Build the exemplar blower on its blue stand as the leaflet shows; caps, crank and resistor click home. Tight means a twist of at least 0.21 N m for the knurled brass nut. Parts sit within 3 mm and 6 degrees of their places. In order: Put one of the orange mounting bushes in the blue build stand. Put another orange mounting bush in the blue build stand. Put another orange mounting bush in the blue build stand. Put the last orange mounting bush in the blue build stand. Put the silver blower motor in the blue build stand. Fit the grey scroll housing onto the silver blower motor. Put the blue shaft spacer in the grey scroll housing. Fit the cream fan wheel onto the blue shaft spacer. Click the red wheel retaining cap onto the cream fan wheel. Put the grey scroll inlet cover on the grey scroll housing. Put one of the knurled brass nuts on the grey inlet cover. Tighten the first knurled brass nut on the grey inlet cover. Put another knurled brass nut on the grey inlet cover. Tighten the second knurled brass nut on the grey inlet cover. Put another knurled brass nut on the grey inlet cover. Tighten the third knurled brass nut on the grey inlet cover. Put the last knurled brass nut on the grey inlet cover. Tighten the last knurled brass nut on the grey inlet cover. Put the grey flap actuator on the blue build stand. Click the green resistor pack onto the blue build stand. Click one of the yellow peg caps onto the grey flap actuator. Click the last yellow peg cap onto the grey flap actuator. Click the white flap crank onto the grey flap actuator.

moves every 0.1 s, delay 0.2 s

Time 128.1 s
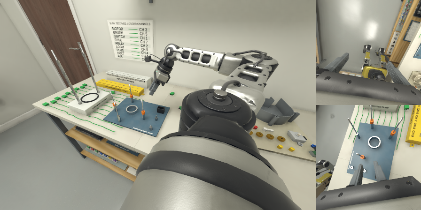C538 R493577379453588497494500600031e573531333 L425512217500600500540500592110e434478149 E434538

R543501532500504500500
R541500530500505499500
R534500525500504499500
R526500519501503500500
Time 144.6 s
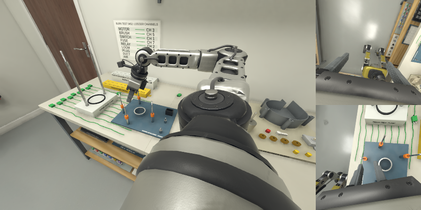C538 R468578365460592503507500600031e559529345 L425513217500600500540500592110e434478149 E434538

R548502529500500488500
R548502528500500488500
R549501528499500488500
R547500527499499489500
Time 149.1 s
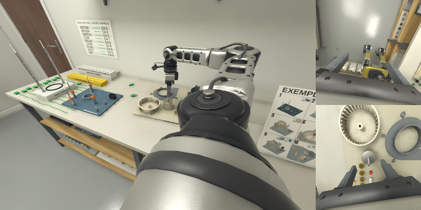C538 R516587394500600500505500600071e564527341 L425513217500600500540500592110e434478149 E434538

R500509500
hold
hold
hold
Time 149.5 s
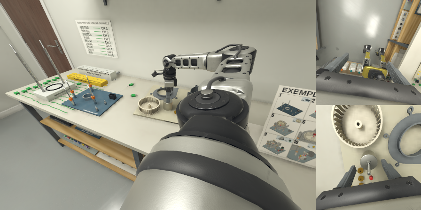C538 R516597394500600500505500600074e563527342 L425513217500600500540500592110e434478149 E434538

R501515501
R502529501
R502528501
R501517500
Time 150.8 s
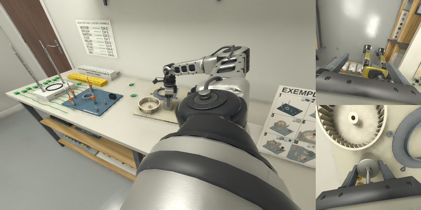C538 R516608394500600500506500600057e561528343 L425513217500600500540500592110e434478149 E434538

R500500500500500500490
R500498500
R500486500
R497471499e507502496
R486462495e503501498
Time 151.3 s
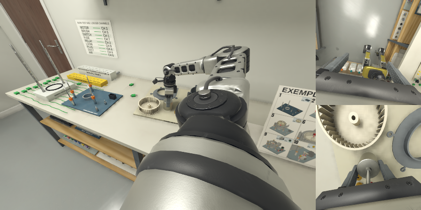C538 R516608394500600500506500600058e561528343 L425513217500600500540500592110e434478149 E434538

R473461491e497501502
R465465488
R461468486
R461471485
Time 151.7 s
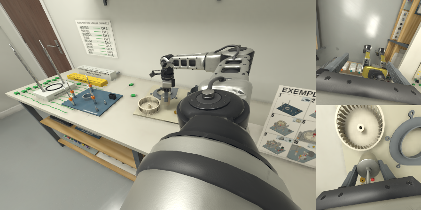C538 R511595392500600500506500600058e562528343 L425513217500600500540500592110e434478149 E434538

R461471486
R461471486
R461471486
R464473486
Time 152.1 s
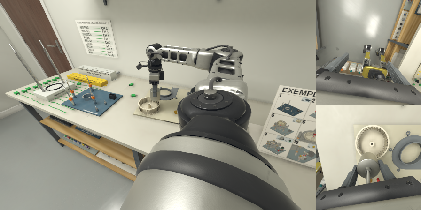C538 R495583387500600500506500600058e555530347 L425513217500600500540500592110e434478149 E434538

R468475488
R475480491
R482486493
R491492496
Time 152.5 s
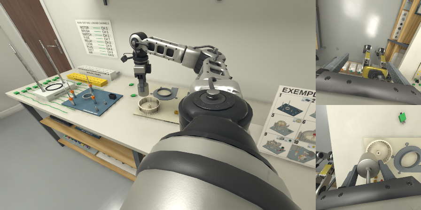C538 R479572381500600500506500600058e544531351 L425513217500600500540500592110e434478149 E434538

hold
R500498500
hold
B501500500
B505500500
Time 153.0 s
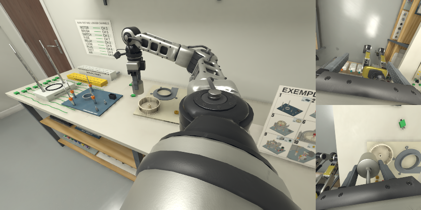C538 R475568379500600500506500600058e539532353 L425513217500600500540500592110e434478149 E434538

B513500500
B522500500
B532500500
B540500500
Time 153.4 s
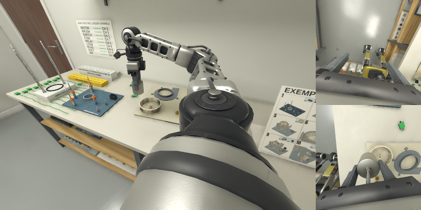C538 R474568379500600500506500600058e540532352 L425513217500600500540500592110e435478148 E434538

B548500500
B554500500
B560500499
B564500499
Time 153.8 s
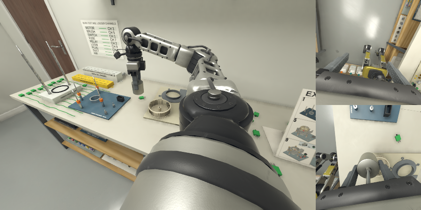C538 R475569379500600500506500600058e542532352 L425513217500600500540500592110e436478148 E434538

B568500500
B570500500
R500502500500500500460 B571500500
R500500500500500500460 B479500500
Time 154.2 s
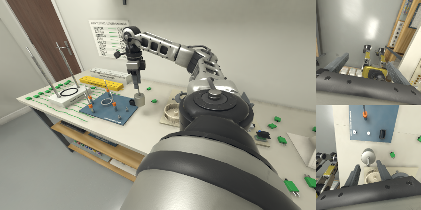C538 R475568379500600500506500600048e539532353 L425513217500600500540500592110e434478149 E434538

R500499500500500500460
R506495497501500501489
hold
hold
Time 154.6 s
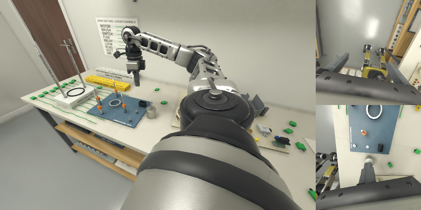C538 R475569379501600500506500600000e538532354 L424514218502600499540500592110e432478150 E434538

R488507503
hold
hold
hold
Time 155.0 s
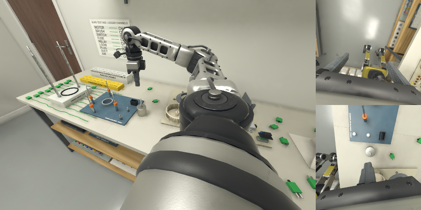C538 R475568379500600500506500600000e540532352 L424513217500600500540500592110e435478148 E434538

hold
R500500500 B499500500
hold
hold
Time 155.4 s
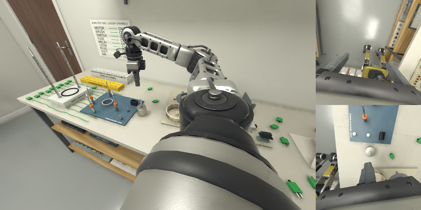C538 R475568379500600501506499600000e539532353 L425513217500600500540500592110e434478149 E434538

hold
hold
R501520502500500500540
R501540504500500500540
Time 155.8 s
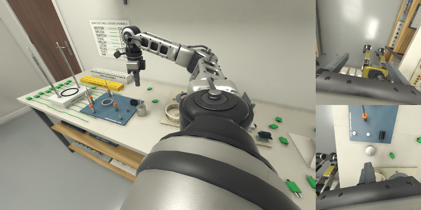C538 R475568379500600501506499600000e539532353 L425513217500600500540500592110e434478149 E434538

R502550505499501500540
R502548505499501500534
R502544505
R501539504
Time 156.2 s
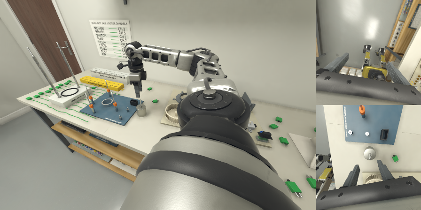C538 R475584381500600500507500600067e541533352 L425513217500600500540500592110e434478149 E434538

R500530502
R500520501
R500510500
hold
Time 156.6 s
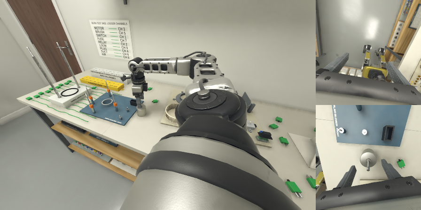C538 R475599382500600500507500600075e540535352 L425513217500600500540500592110e434478149 E434538

hold
hold
R498515500
R497529500
R498529500
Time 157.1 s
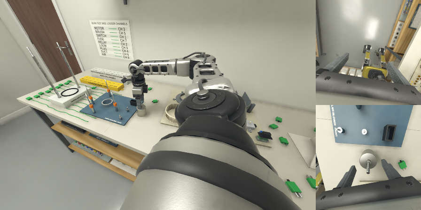C538 R475601382500600500507500600075e540535353 L425513217500600500540500592110e434478149 E434538

R500518501
R500508500
R500502500
hold
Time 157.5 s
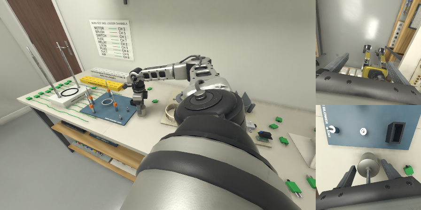C538 R475610382500600500507500600075e538538353 L425513217500600500540500592110e434478149 E434538

hold
R500499500500500500460
R500500500500500500460
R500500500500500500460
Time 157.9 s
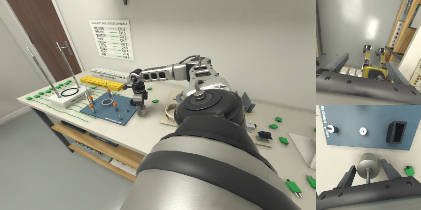C538 R475611382500600500507500600072e538538353 L425513217500600500540500592110e434478149 E434538

R500500500500500500490
R500500500500500500490
R500500500500500500490
R500492500
R499478500
R493463503
R485454505
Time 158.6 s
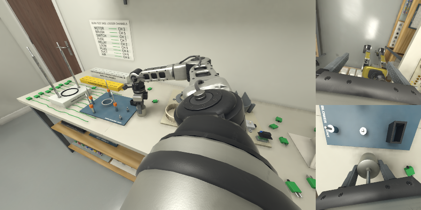C538 R475611382500600499506501600057e538538353 L425513217500600500540500592110e434478149 E434538

R476454508
R470458510
R468460511e464497505
R467460511e461493503
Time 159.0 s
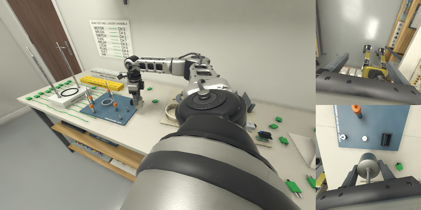C538 R469594384500600499507501600057e534537354 L425513217500600500540500592110e434478149 E434538

R469461511
R471465509
R476471508
R482478505
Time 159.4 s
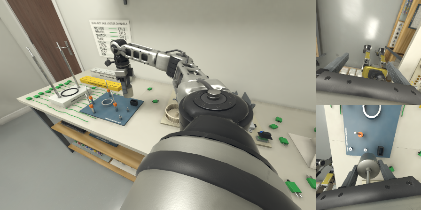C538 R456578389500600499507501600057e518535355 L425513217500600500540500592110e434478149 E434538

R490486503
R496493501
hold
R500498500
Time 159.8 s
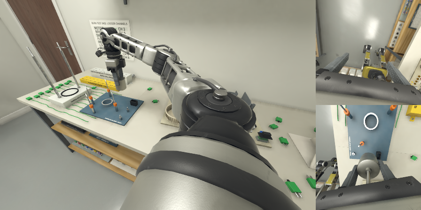C538 R448570391500600499507501600057e507531354 L425513217500600500540500592110e434478149 E434538

hold
hold
B504500500
B516500500
B532500500
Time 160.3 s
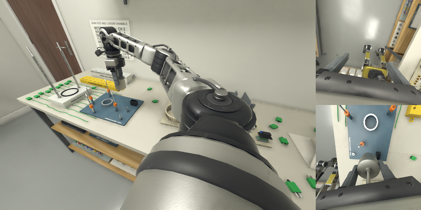C538 R448569392500600500507500600057e506531354 L425513217500600500540500592110e434478149 E434538

B546500500
B554500500
B556500500
B551500500
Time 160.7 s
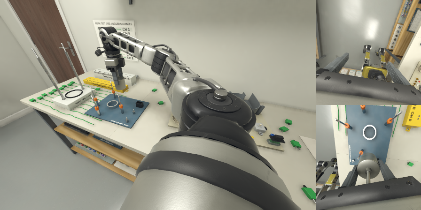C538 R447569392500600500507500600057e509531352 L425513217500600500540500592110e437478147 E434538

B541500500
B527500500
hold
hold
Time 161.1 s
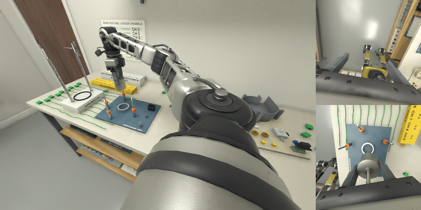C538 R448569392500600499507501600057e508531353 L425513217500600500540500592110e436478148 E434538

hold
hold
hold
hold
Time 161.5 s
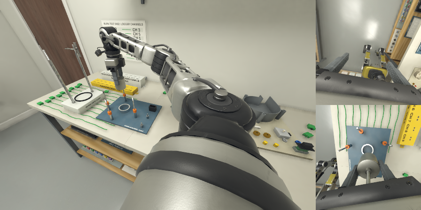C538 R447569392500600500507500600057e506531354 L425513217500600500540500592110e433478149 E434538

hold
R497516497
R495536495501499501500
R497547496
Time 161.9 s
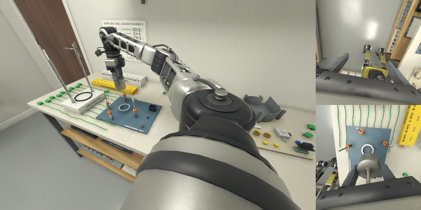C538 R447569392500600500507500600057e506531354 L425513217500600500540500592110e434478149 E434538

R499545498
R500541499
R500536500
R500527500
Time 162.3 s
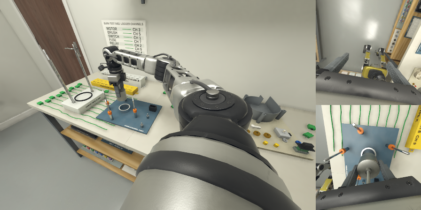C538 R446587390499600500506500600057e508538354 L425513217500600500540500592110e434478149 E434538

R500518500
R500508499
hold
hold
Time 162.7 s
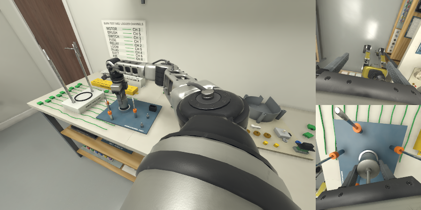C538 R446601391499600500506500600057e508543353 L425513217500600500540500592110e434478149 E434538

hold
hold
hold
R501497499
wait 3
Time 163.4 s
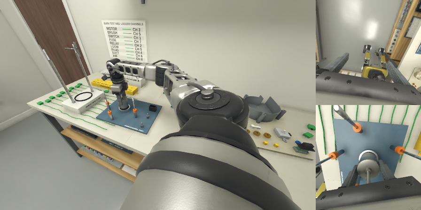C538 R446601390499600500506500600057e509543353 L425513217500600500540500592110e434478149 E434538

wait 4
R500497500
R500498500
R501501500
R501504500
R501504500
R500504500
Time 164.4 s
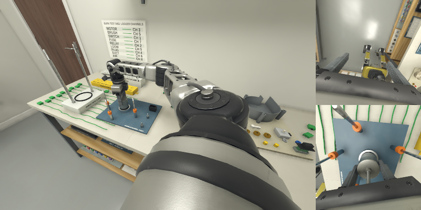C538 R446602390499600500506500600057e509543353 L425513217500600500540500592110e434478149 E434538

R500505499
R500508499
R500512500
R500512500
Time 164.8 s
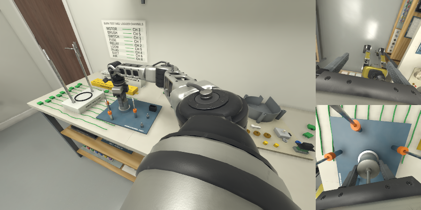C538 R447605390499600500506500600057e509544353 L425513217500600500540500592110e434478149 E434538

hold
hold
hold
R500501500500499500511
hold
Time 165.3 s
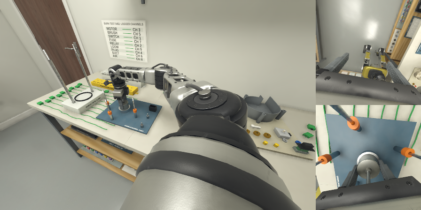C538 R447609391499600500506500600057e508546353 L425513217500600500540500592110e434478149 E434538

R500501500500500500500
hold
R501496500
R501485500
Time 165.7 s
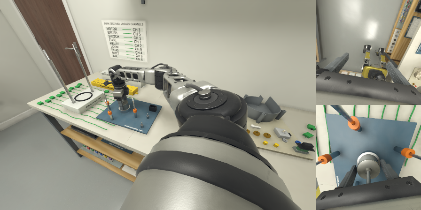C538 R446609391499600500505500600068e508546353 L425513217500600500540500592110e434478149 E434538

R509477501
R527477503
R544481504500499500500
R553485505
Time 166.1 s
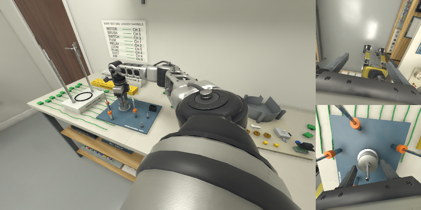C538 R449603391499600501505500600068e510544354 L425513217500600500540500592110e434478149 E434538

R554489505
R554490506499499500500
R554489506499498500500
R555489506
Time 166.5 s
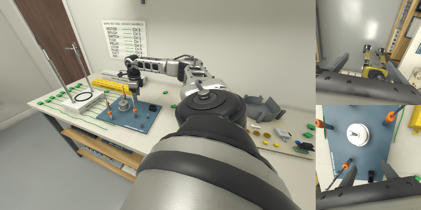C538 R471597393499600501504499600068e530539354 L425513217500600500540500592110e434478149 E434538

R555489506500499499500
R554490506500499499500
R554490505
R555489505500499500500e531486483
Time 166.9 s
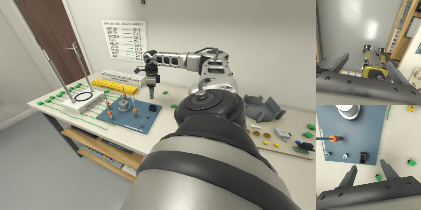C538 R494592396499600501502499600068e548532350 L425513217500600500540500592110e434478149 E434538

R555489506500499500500e528488482
R554490506e524489483
R554490506499499499500e521490483
R555489506e519491483
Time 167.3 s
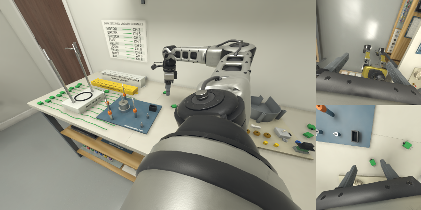C538 R515588398499600501501499600068e561525343 L425513217500600500540500592110e434478149 E434538

R555489506500499500500e517495485
R554489506500499500500
R553490505500499500500
R551490505500499499500
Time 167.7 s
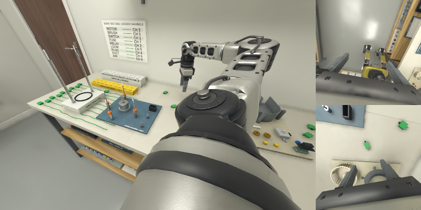C538 R541583401499600500499500600068e570521336 L425513217500600500540500592110e434478149 E434538

R545491505500499499500
R535493504
R524496502
R512498501
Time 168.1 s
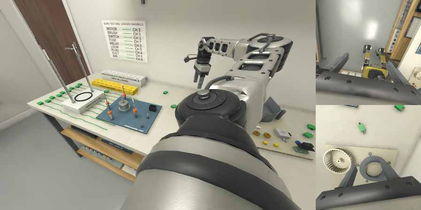C538 R561579403500600500498500600068e573520332 L425513217500600500540500592110e434478149 E434538

hold
R499500500500499500500
R499500500
hold
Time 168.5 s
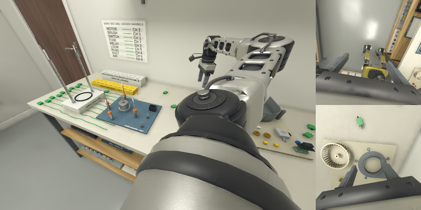C538 R566578403500600500498500600068e574520331 L425513217500600500540500592110e434478149 E434538

B498500500
B491500500
B481500499
B470500499
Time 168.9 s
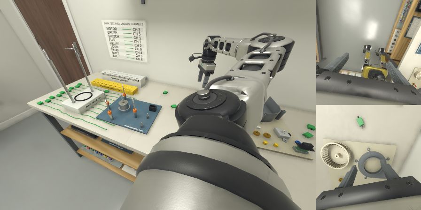C538 R566578403500600500497500600068e574520331 L425513217500600500540500592110e434478149 E434538

B460500499
B452500499
B445500498
B439500498
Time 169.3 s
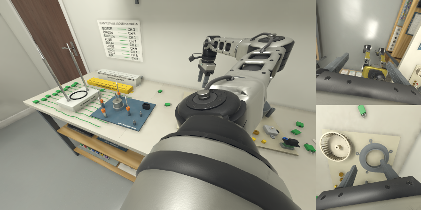C538 R566578403500600500497500600068e572520332 L425513217500600500540500592110e432478150 E434538

B434500498
B431500499
B430500498
B431500498
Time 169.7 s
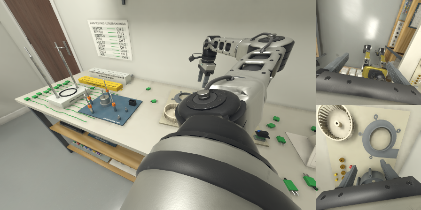C538 R566578403500600500497500600068e570520333 L425513217500600500540500592110e430478150 E434538

B434500498
B438500499
B443500498
B450500498
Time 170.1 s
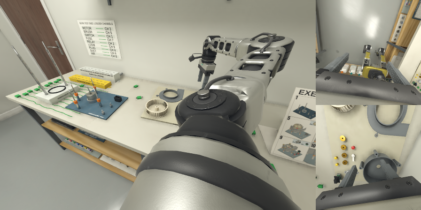C538 R566578403500600500497500600068e570520333 L425513217500600500540500592110e431478150 E434538

B458500499
B468500500
B478500499
B488500499
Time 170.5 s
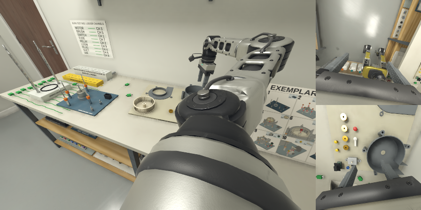C538 R565578403500600500497500600068e573520332 L425513217500600500540500592110e433478149 E434538

hold
hold
hold
hold
